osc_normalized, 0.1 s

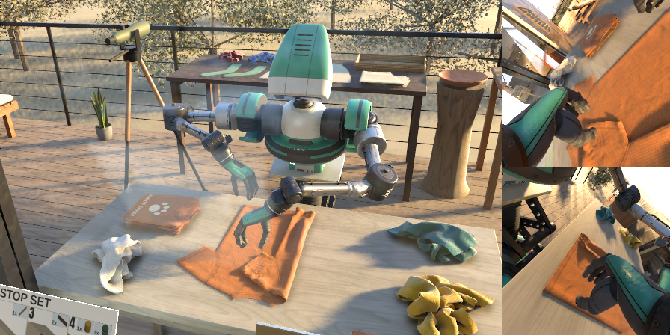R 336 -156 888, 6 0 -100, 0 100 0, 38, tips 15 21 124, 21 73 125, 4 73 126, -12 74 122, -28 75 109. L 595 -41 873, 19 -5 -98, 1 100 -5, 36, tips 15 -21 124, 21 -72 125, 4 -72 125, -13 -73 122, -28 -75 109. Base. Camera 1736 356 1733, -85 -29 -45, -31 95 -4

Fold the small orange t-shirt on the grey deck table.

[0.058, -0.081, 0.018, 0.008, -0.019, -0.002, 0.22, 0.000, 0.000, 0.000, 0.000, 0.000, 0.000, 0.000, 0.000, 0.000, 0.000, 0.000, 0.000, 0.000, 0.000, 0.000, -0.058, 0.021, 0.008, 0.015, 0.013, 0.012, 0.25, 0.000, 0.000, 0.000, 0.000, 0.000, 0.000, 0.000, 0.000, 0.000, 0.000, 0.000, 0.000, 0.000, 0.000, 0.000, 0.000, 0.000, 0.000]
